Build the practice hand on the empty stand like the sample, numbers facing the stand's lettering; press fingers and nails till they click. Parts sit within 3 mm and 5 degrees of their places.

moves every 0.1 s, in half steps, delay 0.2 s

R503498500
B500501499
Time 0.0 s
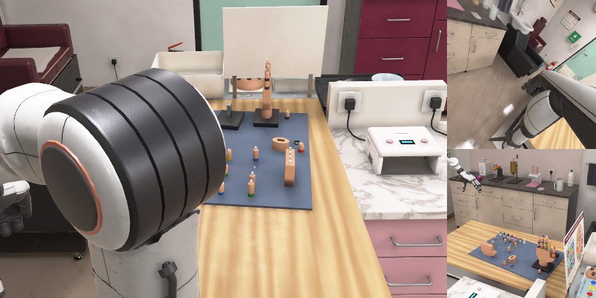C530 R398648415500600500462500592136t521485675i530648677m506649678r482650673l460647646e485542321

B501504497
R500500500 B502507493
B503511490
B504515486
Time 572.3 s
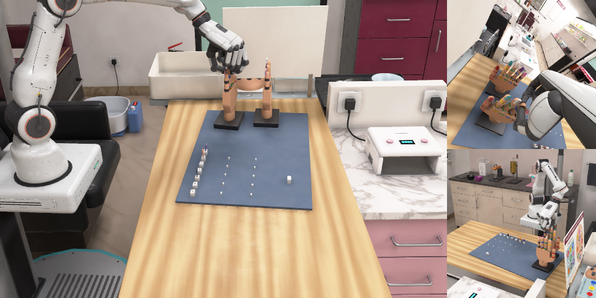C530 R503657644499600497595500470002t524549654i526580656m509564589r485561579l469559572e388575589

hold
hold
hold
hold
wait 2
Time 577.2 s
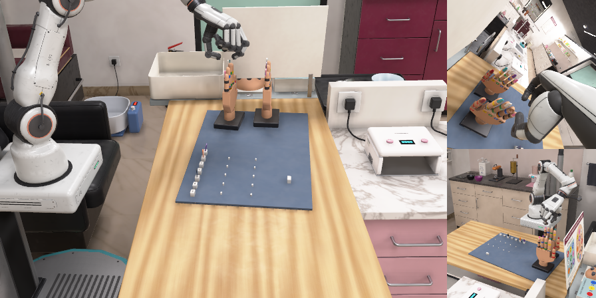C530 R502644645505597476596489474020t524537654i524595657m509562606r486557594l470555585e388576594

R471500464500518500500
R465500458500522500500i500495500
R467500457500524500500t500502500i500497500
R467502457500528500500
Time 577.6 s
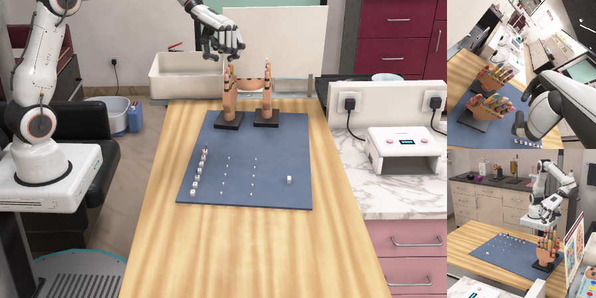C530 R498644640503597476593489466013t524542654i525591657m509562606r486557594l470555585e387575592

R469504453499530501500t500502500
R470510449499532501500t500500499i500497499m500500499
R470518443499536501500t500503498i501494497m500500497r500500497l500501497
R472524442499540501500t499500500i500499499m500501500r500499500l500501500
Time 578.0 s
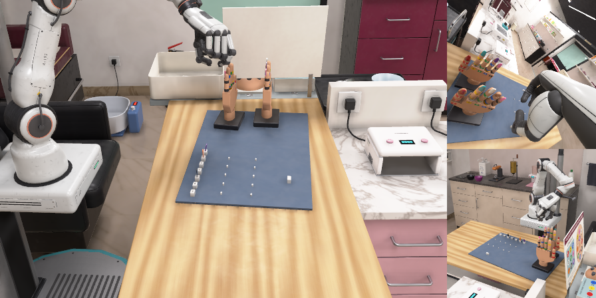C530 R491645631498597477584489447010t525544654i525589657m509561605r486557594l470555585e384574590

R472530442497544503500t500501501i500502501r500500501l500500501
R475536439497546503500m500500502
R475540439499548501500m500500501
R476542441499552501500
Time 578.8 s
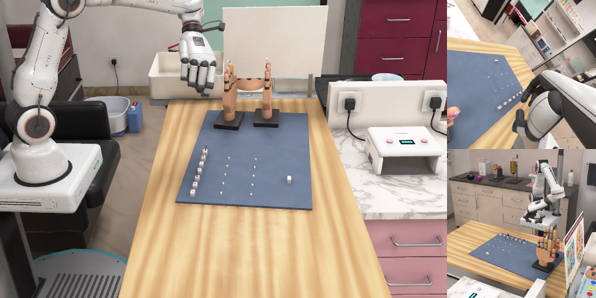C530 R479660607483597484530490405008t524545654i525589657m509562605r486557594l470556585e390576589

R487544458500564503500
R491542463500568503500
R493540468499570501500
R497536473500572500500
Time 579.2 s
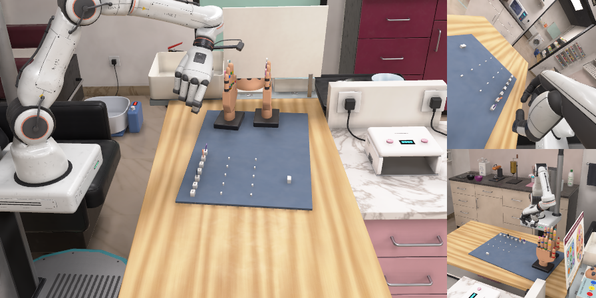C530 R476670598477597493484489402008t524545654i525589657m509562605r486557594l470556585e401581590

R501534477501570501500
R502530482501570501500
R505528485501572501500
R506524486503570500500
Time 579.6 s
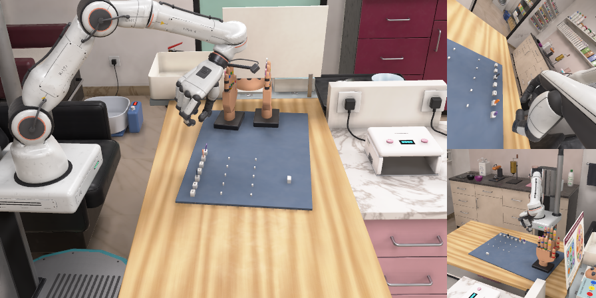C530 R476678594476597506435489424008t524545654i525589657m509562605r486557594l470556585e413588587

R509522489503566500500
R509520495501562499500
R509518498501556499500
R508516500501548499500
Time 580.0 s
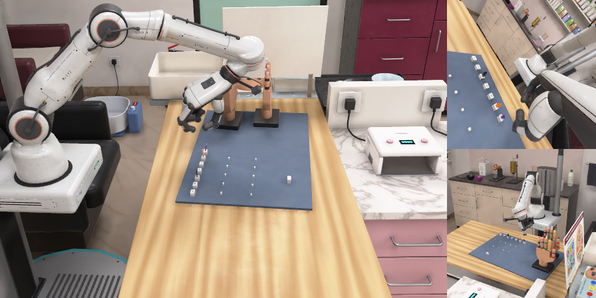C530 R478684592482597517406489467008t524545654i525589657m509562605r486557594l470556585e421593580

R508514500501542499500
R508512500503534497500
R506510500503528497500
R504508502501522499500
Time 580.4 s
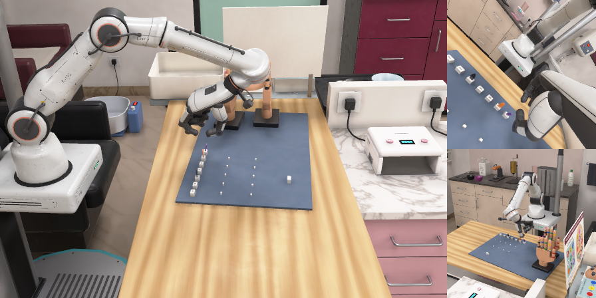C530 R481688593489597521401489502008t524545654i525589657m509562605r486557594l470556585e423594575

R503506500501518499500
R501502499
hold
R497498500501500499500
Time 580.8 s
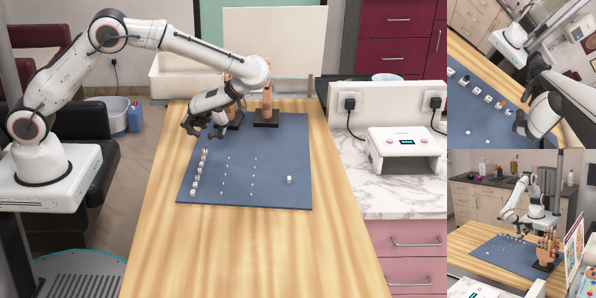C530 R482690593493597523402489518008t524545654i525589657m509562605r486557594l470556585e423594572

hold
hold
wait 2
R499506499
R501514499
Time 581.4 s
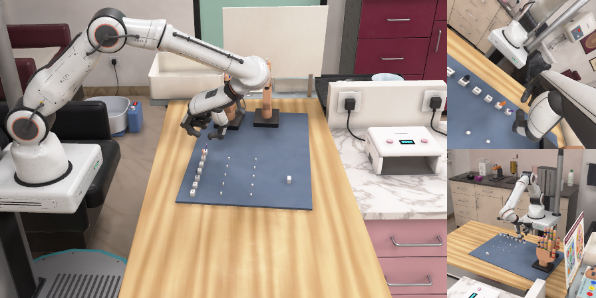C530 R482690593494597524402489518008t524545654i525589657m509562605r486557594l470556585e423594571

R501518499
R500518497
R499518499
R497514500
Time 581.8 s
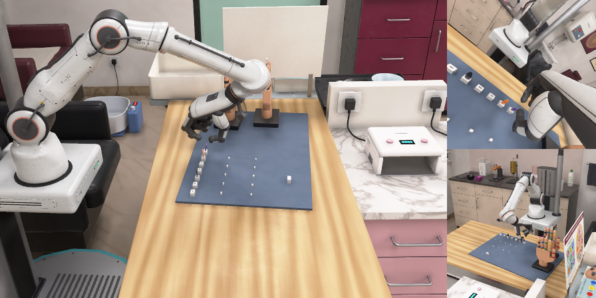C530 R483693593494597524402489518008t524545654i525589657m509562605r486557594l470556585e424595572

R496510498
R496506498
R496504498
hold
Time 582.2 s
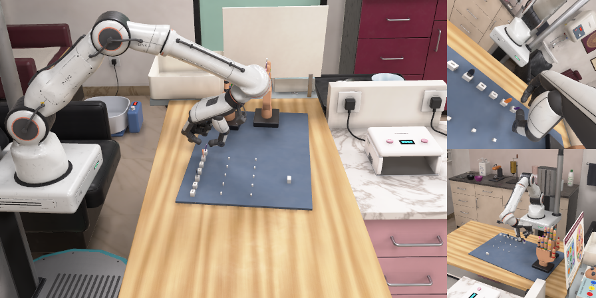C530 R483697593494597524402489518008t524545654i525589657m509562605r486557594l470556585e425596572

hold
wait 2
Rt500505500i500495500
hold
Ri500495500
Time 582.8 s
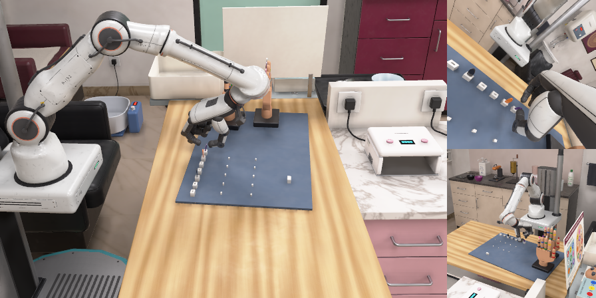C530 R482697593494597524402489518008t524545654i525589657m509562605r486557594l470556585e425596572

Rt500502500i501495500
Rt500502500i501495500
Rt500503500i501494500
Rt500503500i500495500
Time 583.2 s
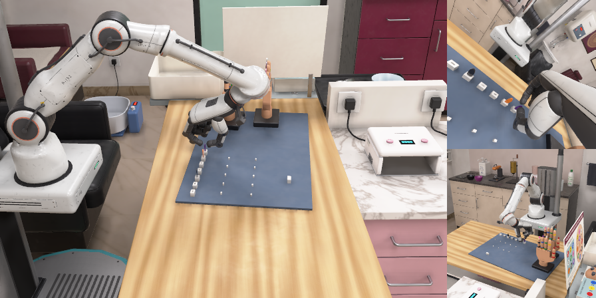C530 R483697593494597524402489518000t525550655i526582657m509562605r486557594l470556585e425596572

Rt500504500i500494500
Rt500504500
Rt500504500
Rt500502498i501496497m500500499r500500499l501500499
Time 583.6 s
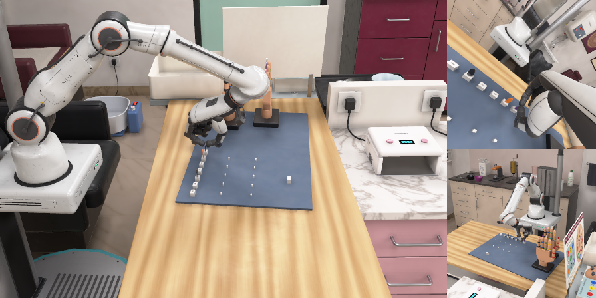C530 R483697593494597524402489518000t524554655i526576658m509562605r486557594l470556585e425596572

Rt501506496i502492495m500500496r500500496l501500496
Rt501509494i502489493m500500495r500500496
Rm500500495r500500496l501501496
Rt501510495i502489494m500500495r500500496l501501496
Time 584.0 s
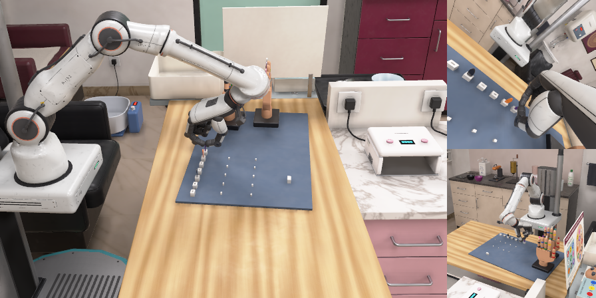C530 R482697593494597524402489518000t525555654i527574657m509562602r486557591l470556582e425596572

R497496500m500500496r500500496
R497494500m500500496r500501496l500501497
R497492500m500500496r500501496l500501497
R499488499m500500496r500501496l500501497
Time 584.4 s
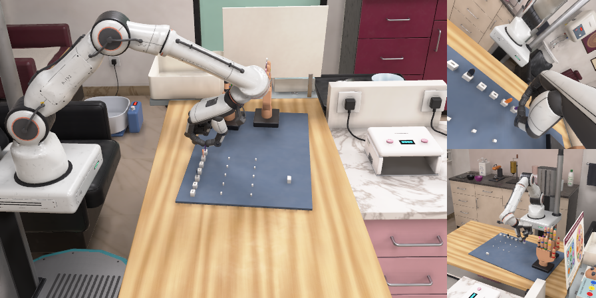C530 R482697593494597524402489518000t525555654i527574657m509562596r486557586l470557578e425596572

R499484499m500500496r500501496l500501497
R499482499
R497480500m500501497r499502498l500501498
R497482500
